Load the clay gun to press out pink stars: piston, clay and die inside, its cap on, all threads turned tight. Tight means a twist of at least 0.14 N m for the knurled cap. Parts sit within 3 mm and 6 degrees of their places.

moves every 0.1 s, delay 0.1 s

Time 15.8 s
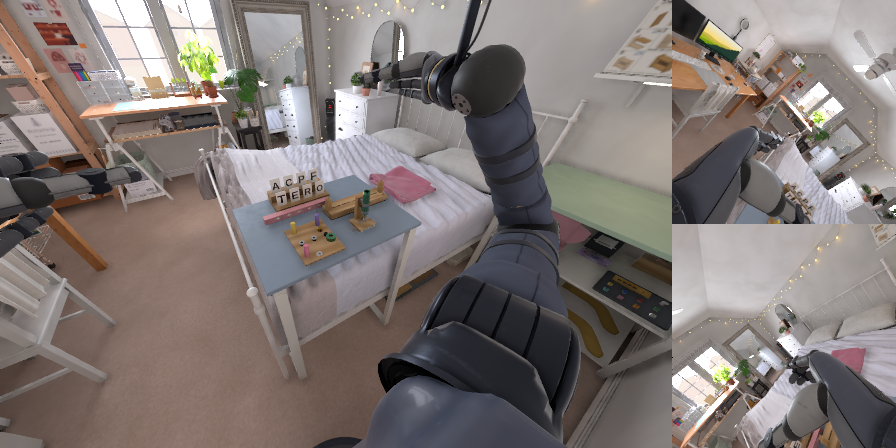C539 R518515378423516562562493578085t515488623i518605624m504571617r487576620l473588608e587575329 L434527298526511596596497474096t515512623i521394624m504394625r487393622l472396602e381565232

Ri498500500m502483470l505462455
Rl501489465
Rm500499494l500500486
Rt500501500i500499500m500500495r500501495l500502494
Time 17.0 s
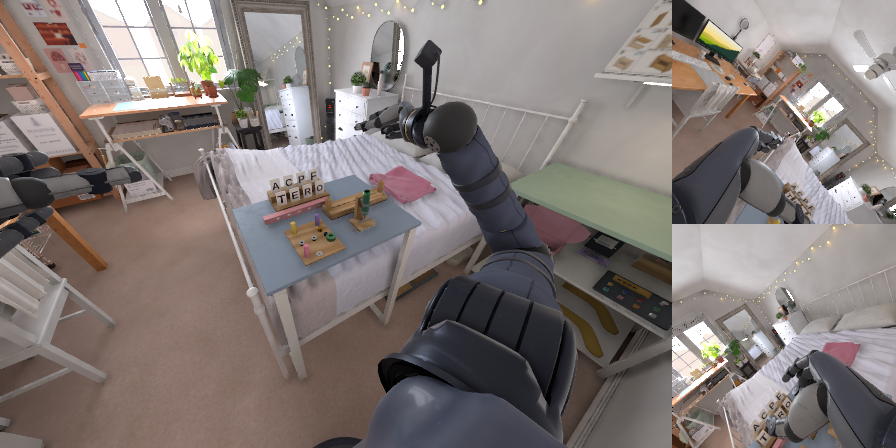C539 R513542387423535553554492584030t515515624i516577625m506544574r490540566l479539560e588587324 L434527298526511596596497474096t515512623i521394624m504394625r487393622l472396602e381565232

R492546516495497491500t500507500i500495500e504509490
R492547516495497491500t500502500i500497500e503506492
R491546517494496492500t500499500i499500500e503502495
R491546516494496492500t500508498i500490498m500500499r500500498l500500499e503499497
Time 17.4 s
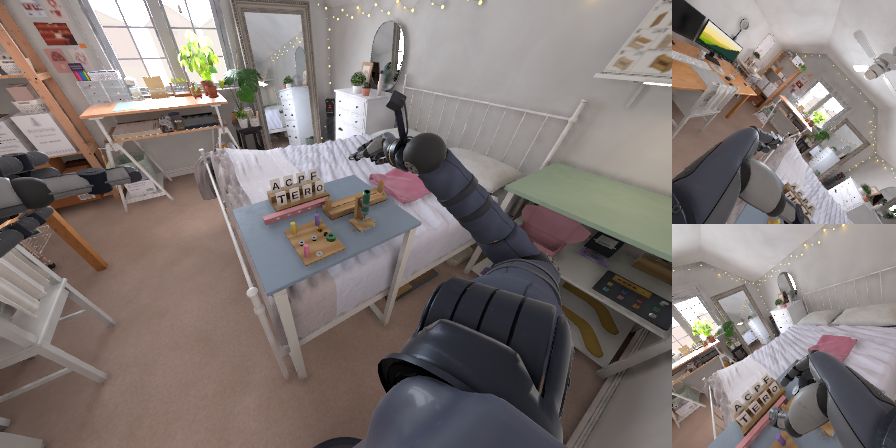C539 R509563394425549545548493587020t515523624i516571625m506543574r490540566l479539560e589591319 L434527298526511596596497474096t515512623i521394624m504394625r487393622l472396602e381565232

R491546516495496492500t500501500i499500500m501500500r500500499e502497499
R491546516495496492500t501509498i501492498m500500499r500500499e501494502
R491546516494497492500t500497501i500503501m500500501r500500501l501500501e500490506
R491545516495497491500e499487509
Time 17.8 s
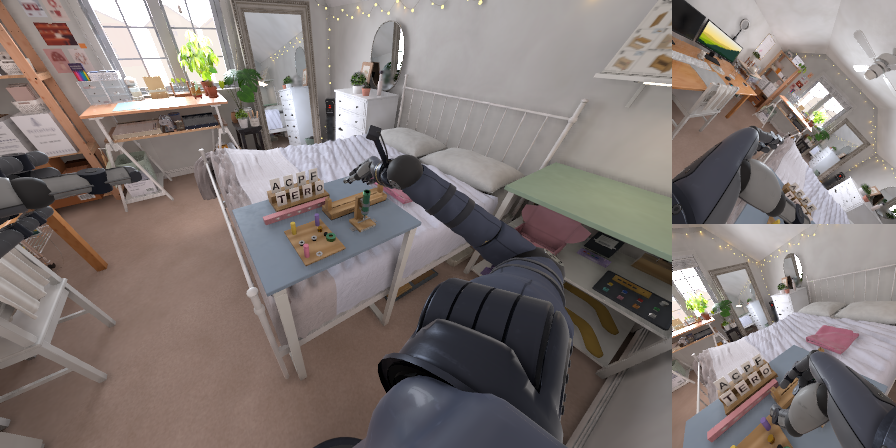C539 R506584401429561536542495591011t516528623i516566624m506543573r490540565l478539559e590590319 L434527298526511596596497474096t515512623i521394624m504394625r487393622l472396602e381565232

R491545517495496491500e498484512
R490546517494496492500e496479516
R491539514495497493500e494477517
R493529510497498494500e494478515
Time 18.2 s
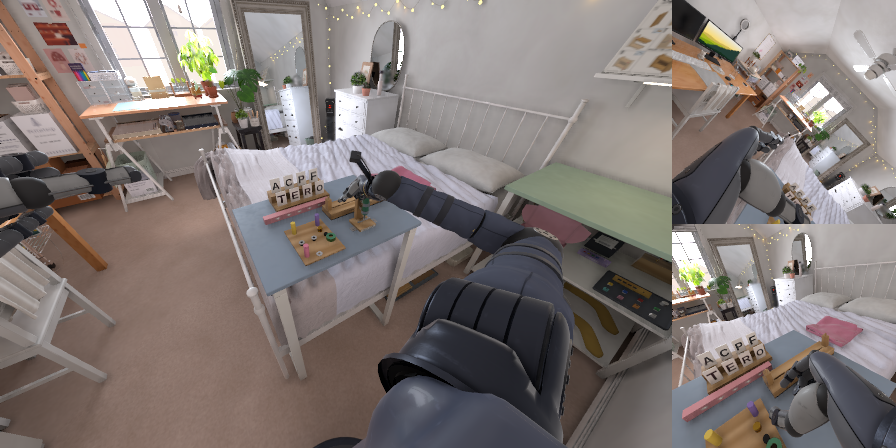C539 R502605408436572527536498593017t515524624i515569626m506543574r490540566l479539560e589583324 L434527298526511596596497474096t515512623i521394624m504394625r487393622l472396602e381565232

R494522508497498495500e493471516
R494521507497498495500e491472516
R494520507497498496500e489492512
R493519507498499497500e488519506
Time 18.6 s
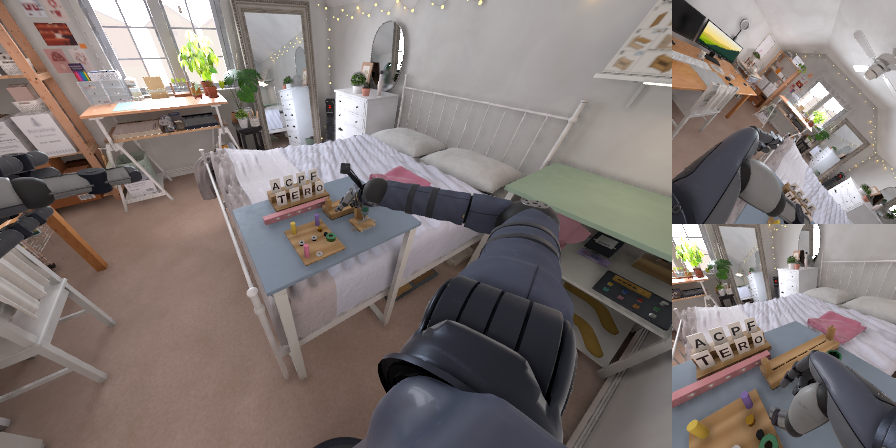C539 R499616411441578521533499594018t515524624i515569626m506543574r490540566l479539560e586571331 L434527298526511596596497474096t515512623i521394624m504394625r487393622l472396602e381565232

R493515504498499498500e490525502
R495507501
R499501499500500499500
hold
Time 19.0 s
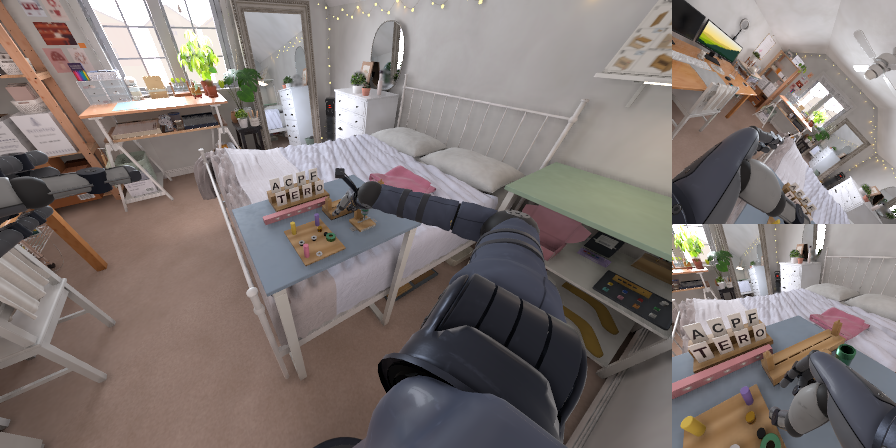C539 R497621413443580519532501595018t515524625i515569626m506543574r490540566l479539560e582578333 L434527298526511596596497474096t515512623i521394624m504394625r487393622l472396602e381565232

hold
hold
hold
R492511497500503500500
R484522495500507500500
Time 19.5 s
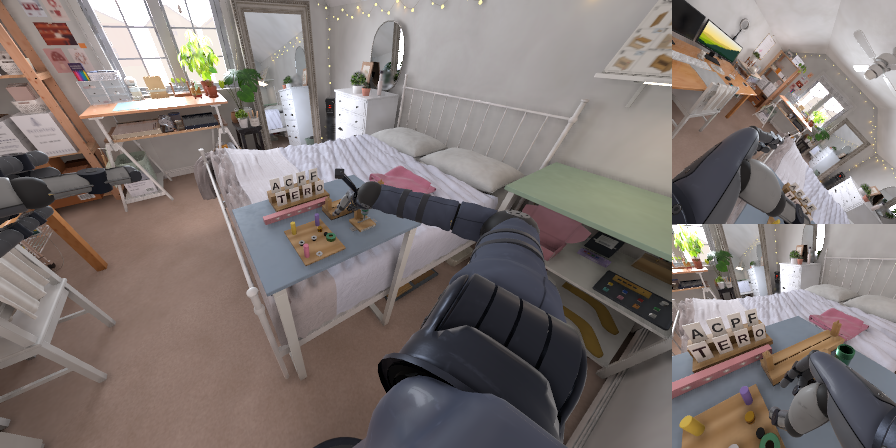C539 R497621413444580520533500594018t515524625i515569626m506543574r490540566l479539560e582578333 L434527298526511596596497474096t515512623i521394624m504394625r487393622l472396602e381565232

R478530494500509501500
R477531496500508500500
R480526498501505500500
R487517501
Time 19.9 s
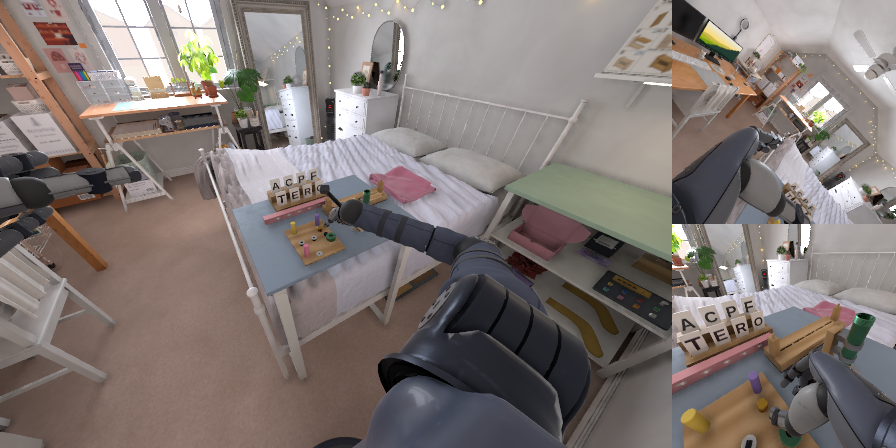C539 R488634411446580525543501590018t515524625i515569626m506543574r490540566l479539560e573596332 L434527298526511596596497474096t515512623i521394624m504394625r487393622l472396602e382565232

R494509501500501500500
hold
hold
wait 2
R496507502
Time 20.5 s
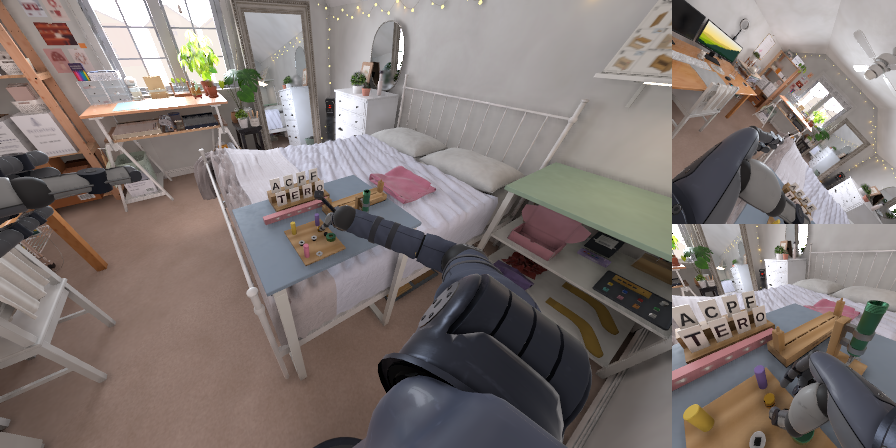C539 R485637411446580526544500590018t515524625i515569626m506543574r490540566l479539560e568601332 L434527298526511596596497474096t515512623i521394624m504394625r487393622l472396602e381565232

R491513505
R491512504
R495508503t500505500i500496500
R497505502t500506500i500495500
